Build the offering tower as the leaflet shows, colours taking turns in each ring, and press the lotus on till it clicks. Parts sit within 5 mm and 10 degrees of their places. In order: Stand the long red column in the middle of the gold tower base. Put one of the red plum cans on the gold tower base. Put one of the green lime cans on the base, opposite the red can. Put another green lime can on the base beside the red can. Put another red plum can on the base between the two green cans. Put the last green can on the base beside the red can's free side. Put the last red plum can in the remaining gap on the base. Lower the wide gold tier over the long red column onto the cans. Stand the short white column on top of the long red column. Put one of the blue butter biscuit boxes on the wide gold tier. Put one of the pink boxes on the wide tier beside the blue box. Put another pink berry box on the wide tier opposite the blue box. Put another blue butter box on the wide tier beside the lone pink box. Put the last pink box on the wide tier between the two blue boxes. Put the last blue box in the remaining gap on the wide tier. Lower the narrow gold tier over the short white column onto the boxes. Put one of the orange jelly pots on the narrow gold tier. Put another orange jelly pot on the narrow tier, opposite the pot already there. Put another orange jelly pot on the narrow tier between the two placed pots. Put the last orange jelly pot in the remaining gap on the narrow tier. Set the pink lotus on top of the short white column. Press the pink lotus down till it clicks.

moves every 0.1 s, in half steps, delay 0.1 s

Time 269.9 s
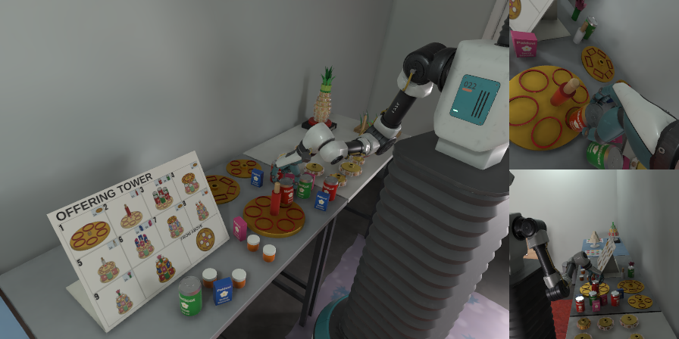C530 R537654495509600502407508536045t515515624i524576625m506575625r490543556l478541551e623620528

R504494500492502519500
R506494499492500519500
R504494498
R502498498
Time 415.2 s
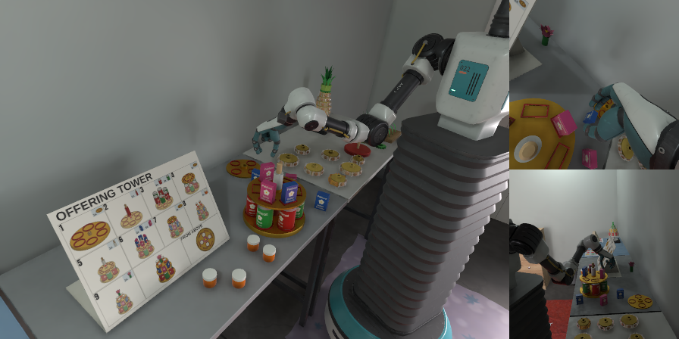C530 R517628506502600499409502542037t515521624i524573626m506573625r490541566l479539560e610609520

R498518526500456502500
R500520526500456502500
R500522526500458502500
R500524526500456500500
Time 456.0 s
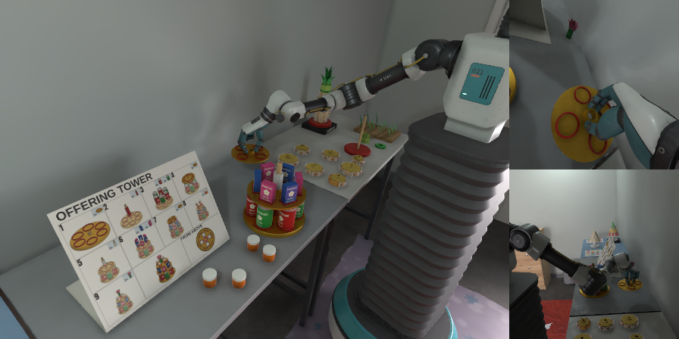C530 R505643540499600500401499486023t515527624i524566625m506566625r490542557l478542551e605595577

R537426407498496500500r499501499
R537428405500494500500
R539434403500494498500
R537436403
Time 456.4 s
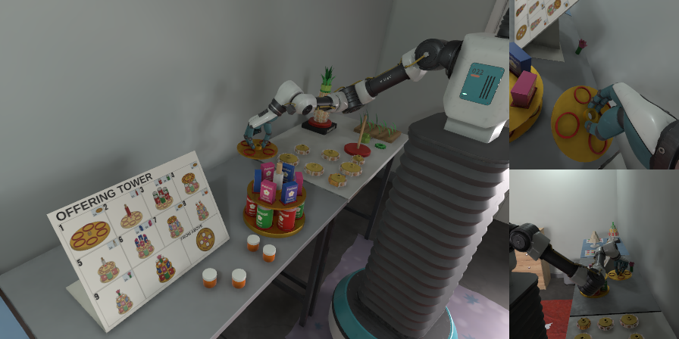C530 R512629523499600500402499483023t515527624i524566625m506566625r489542556l478542551e604600570

R538438399498496500500
R538440399500494500500
R540444399500494500500
R540446397500494500500
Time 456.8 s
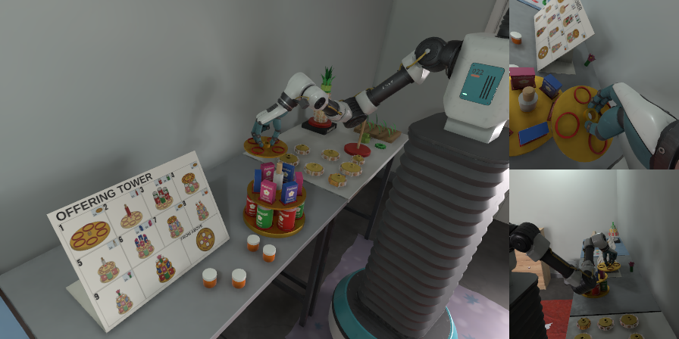C530 R518618504500600499402500480023t515527624i524566625m506566625r489542556l478542551e603608550

R540454395
R540462395500496500500
R537482407500496500500
R531502423500496500500
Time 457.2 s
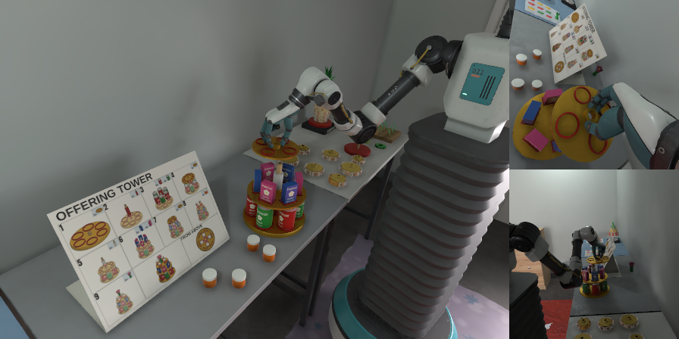C530 R525611485500600499403499477023t515527624i524566625m506566625r489542556l478542551e605611524

R521524452
R513532473500498500500
R507526491
hold
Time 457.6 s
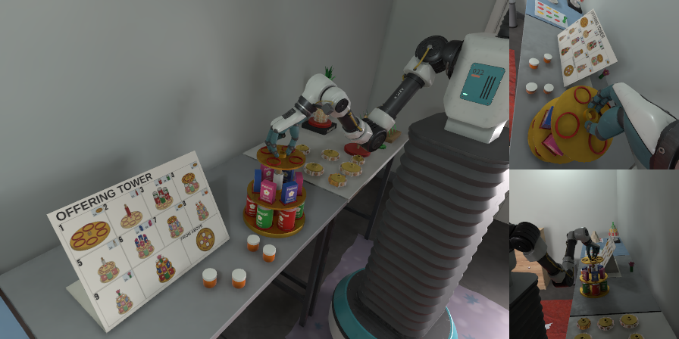C530 R528615479500600499403500476023t515527624i524566625m506566625r489542556l478542551e610612517

hold
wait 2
R502500500
R502502500
hold
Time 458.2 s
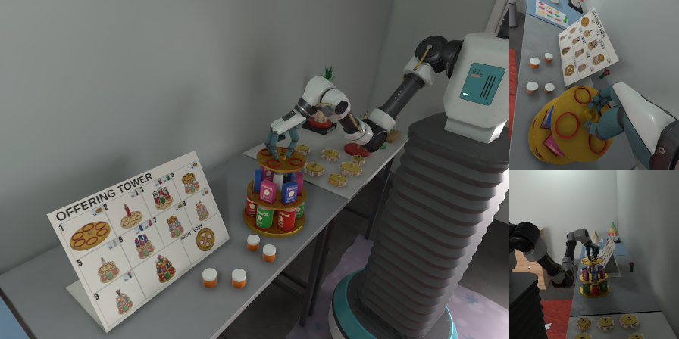C530 R528616479500600499403500476023t515527624i524566625m506566625r489542556l478542551e610612517

hold
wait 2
R502504500
R502506502498500498500
R502510504
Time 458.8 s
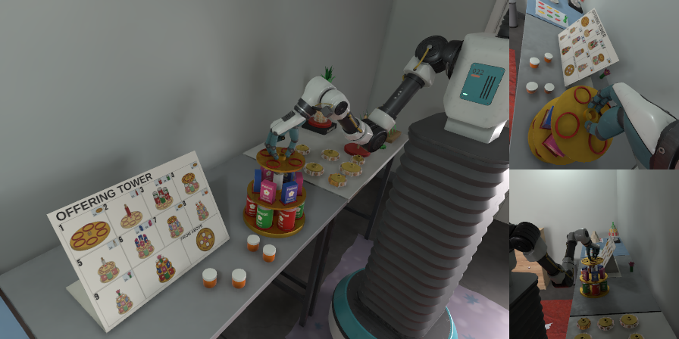C530 R527616479500600499403500476023t515527624i524566625m506566625r489542556l478542551e610613518

R502510502
R504512500
R504512498
R504514498
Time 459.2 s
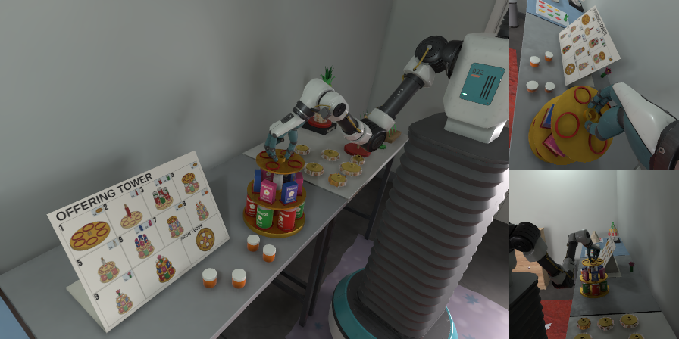C530 R527618479501600498403501476023t515527624i524566625m506566625r489542556l478542551e610613519

R504512500
R504512500
R502512500
R502512498i498488496r500501500
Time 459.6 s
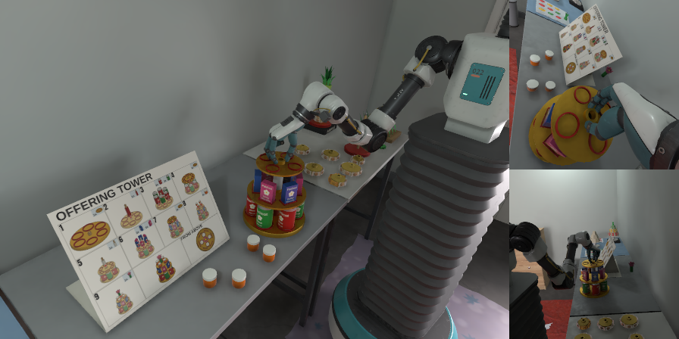C530 R527621479501600498403501476023t515527624i524566625m506566625r489542556l478542551e611614520

R504512498
R504512498
R504514500
R504512500
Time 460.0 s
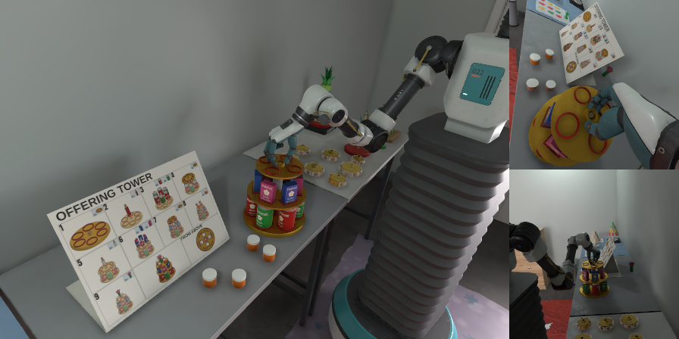C530 R527623479501600498403501476023t515527624i524565625m506565625r490543556l478542551e612614520

R504512498
R504512498
R504512498
R504512500
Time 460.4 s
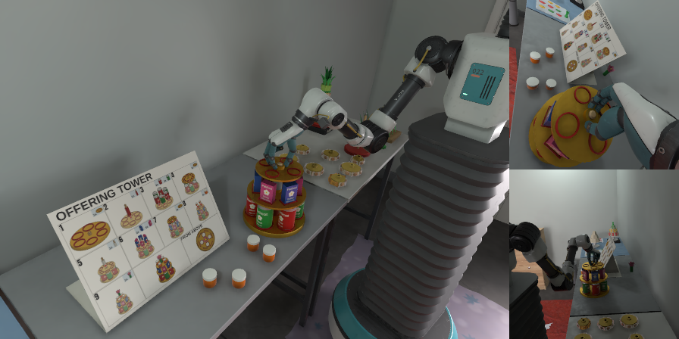C530 R527626479501600498403501476023t515527624i524565625m506565625r490543556l478542551e613615520

R502512500
R502512498
R502512498
R504508498
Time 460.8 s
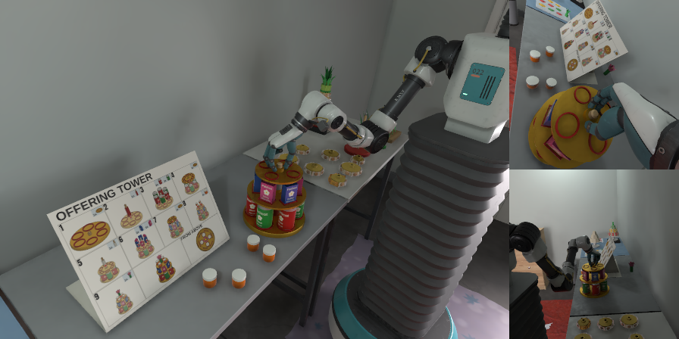C530 R527628479501600498403500476023t515527624i524565625m506565625r490543556l478542551e614616521

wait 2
R504502500t501513497i499493499m500495499
Rt500501500i500499500m500499500
Rt500498500i500502500m500502500
Rt500496500i500504500m500504500
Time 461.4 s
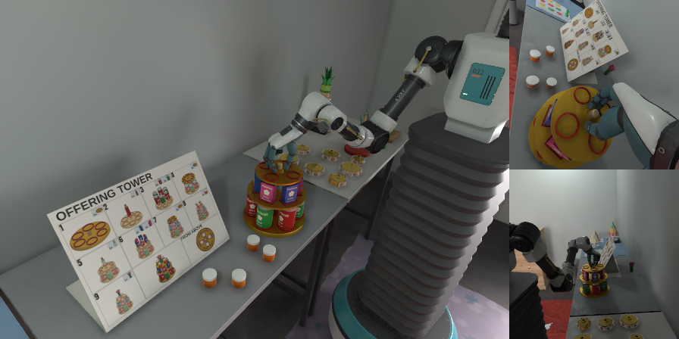C530 R527628479501600498403500476026t515525624i524567625m506566625r490543556l478542551e614616521

Rt500496500i500505500m500506500r500499502l500499501
Rt500496500i499506500m500506500r500498503l500499504
Rt501496500i499505500m500505500r501497504l501497504
Ri499504500r500499506l501499505
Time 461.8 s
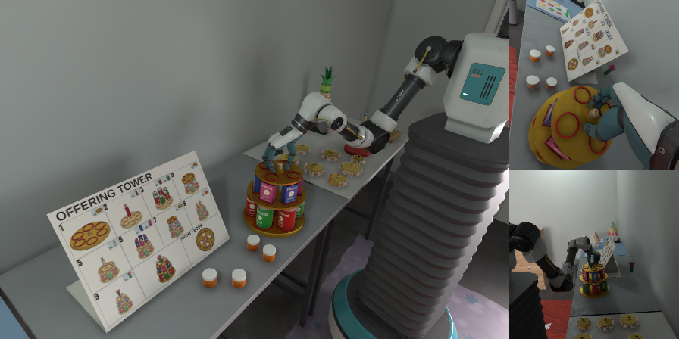C530 R527628479501600498403500476035t515522624i524572625m506573625r490541559l478540554e614616521

R504498498
R504490500t500498500m501501501r500500504l501500503
R504478500t500504500i500499500m500499500l501500503
R504464500t501514498i500494499m500494499r500500499l501500500
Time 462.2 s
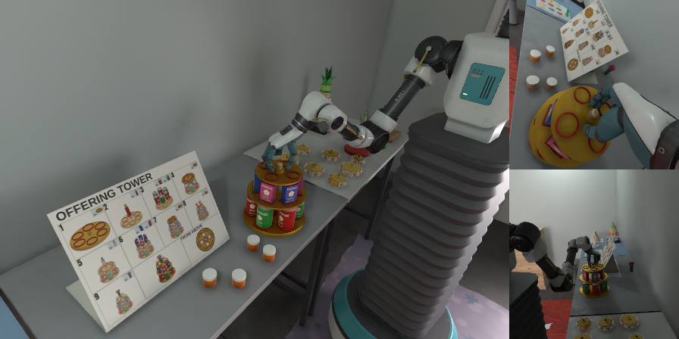C530 R528627479501600498403501476038t515521624i523574625m506574625r490540565l479539558e613615521

R504464498t500501500i501498500m500499500r500500501l500500501
R504476498
R502490500500498500500
hold
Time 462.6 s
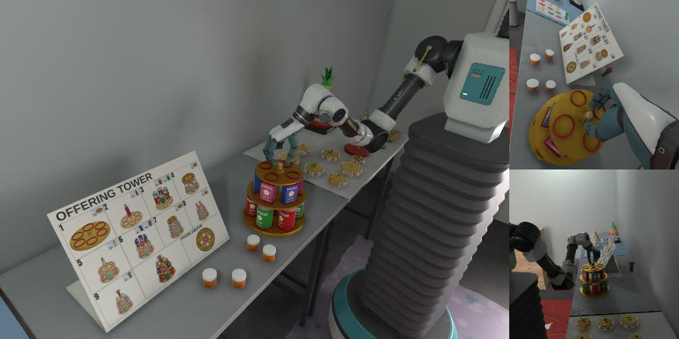C530 R528622479501600498403500476034t515523624i524572625m506572625r490540565l479539559e612614520

hold
R504486498t500494500i500505500m500505500
R504470498500502500500t500491500i500508500m500508500
R504458498
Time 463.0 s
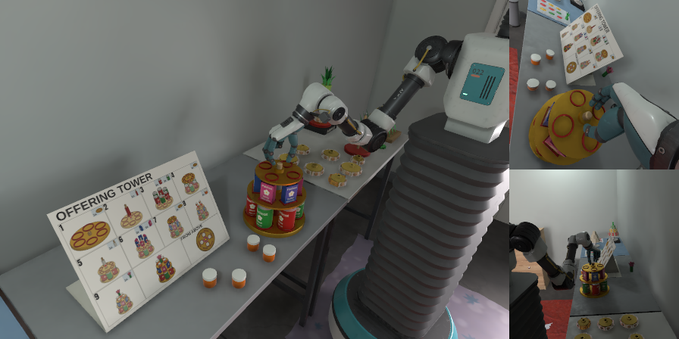C530 R528619479501600498403501475044t515517624i524577625m506577625r490540566l479539559e611613520

R504462500
R502476500
R502490500
hold
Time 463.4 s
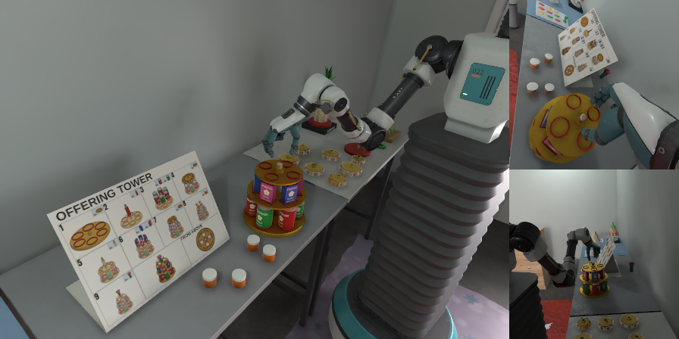C530 R527614480501600498403501476052t515513624i524580625m506581625r490540566l479539559e608612518

R504500498
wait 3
B504500500
B510501500
B519502500
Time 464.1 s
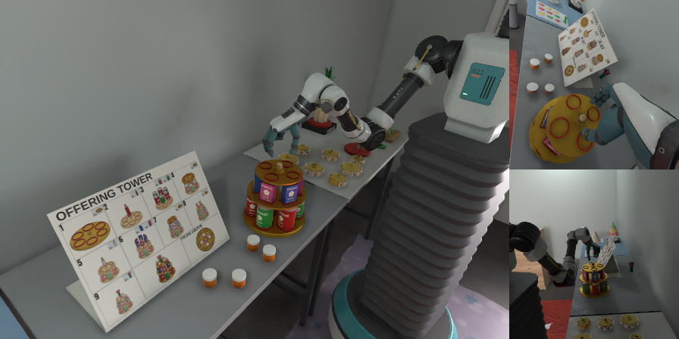C530 R527614479501600498403501476052t515513624i524580625m506581625r490540566l479539559e607612517

B526504500
B533504500
B538505500
B543505500
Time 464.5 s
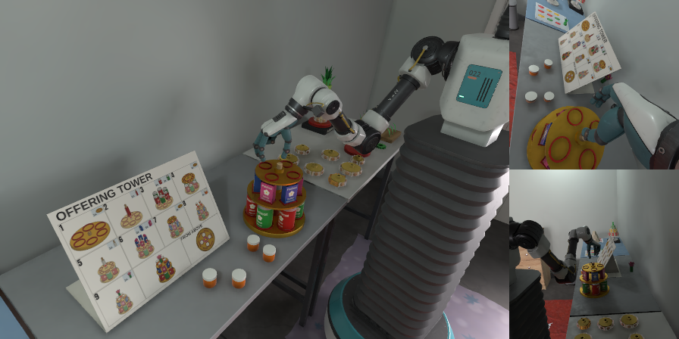C530 R518614469501600498403501476052t515513624i524580625m506581625r490540566l479539559e599612508

B546506500
B547505500
B549506500
B548506500
